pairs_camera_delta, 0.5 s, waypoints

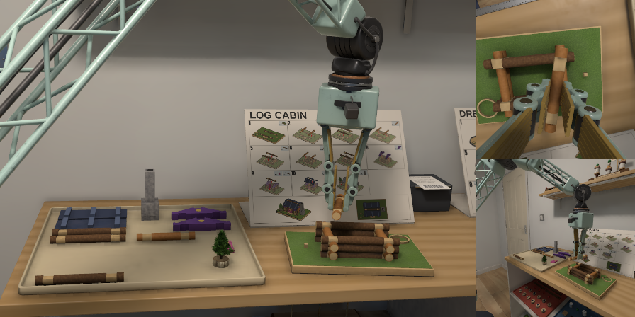R 216 86 1306, -5 97 24, -97 -10 20, 17. Base. Camera 1355, 3 -97 -25

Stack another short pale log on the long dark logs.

position x=+93 y=+28 z=+6 rotation rx=+0.7 ry=-12.6 rz=-4.3 grip=-7 | base forward=+0 left=+0 turn_left=+0.0
